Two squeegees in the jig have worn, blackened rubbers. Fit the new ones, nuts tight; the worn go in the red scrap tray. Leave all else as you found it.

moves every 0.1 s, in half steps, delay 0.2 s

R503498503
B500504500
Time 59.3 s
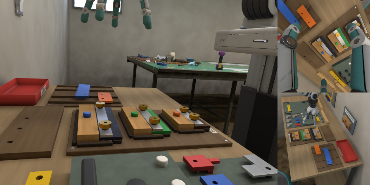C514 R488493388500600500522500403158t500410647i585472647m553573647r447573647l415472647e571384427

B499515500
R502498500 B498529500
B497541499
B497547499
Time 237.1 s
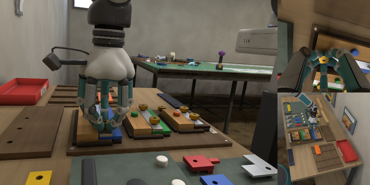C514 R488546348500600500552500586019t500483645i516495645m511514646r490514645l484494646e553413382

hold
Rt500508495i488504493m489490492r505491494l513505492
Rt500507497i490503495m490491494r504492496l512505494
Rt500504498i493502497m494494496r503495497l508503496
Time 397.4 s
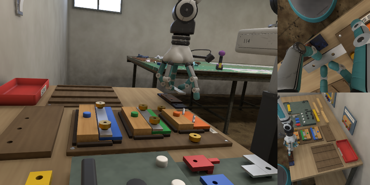C514 R536542416500600501403500476023t500480633i594470642m511516633r489516633l405469642e574385414

R508500397
R508500404
R507500416
R506502431
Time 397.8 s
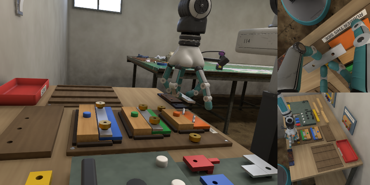C514 R538543394500600501403500476023t500480634i594470642m511516633r489516633l406469643e575386402

R504504450
R502506467
R503502485
hold
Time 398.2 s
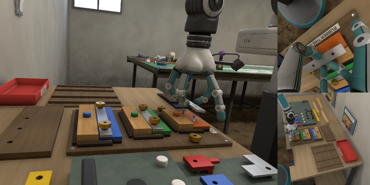C514 R539543379500600501403500476023t500480634i594470642m511516633r489516633l406469643e575387395

hold
hold
hold
Rm501496498r499496498l501500501
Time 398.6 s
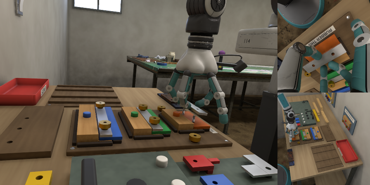C514 R539544378500600500403500476023t500480634i594470642m511516633r489516633l406469643e575387395

hold
R501500504
hold
hold
hold
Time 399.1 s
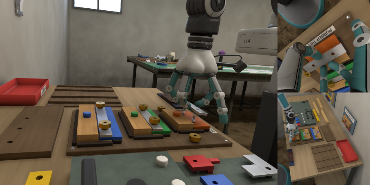C514 R539544378500600500403500476023t500480634i594470642m511516633r489515633l407469643e574387395

R500500502
R499502502498498500500
R499502502498498499500
R499502502
R499502502
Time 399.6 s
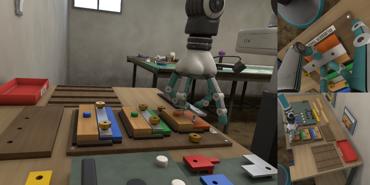C514 R538545378501600499403500475023t500480634i594470642m511516633r489515633l407469643e574388395

R499502502
R499502502t500506496
R499502502
R499504502
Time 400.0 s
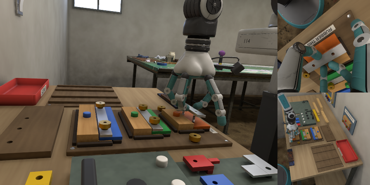C514 R538546378501600499403501475023t500480634i594470642m511516633r489516633l407469643e572389395

R500504502
R500502502
R500502502
R502504501
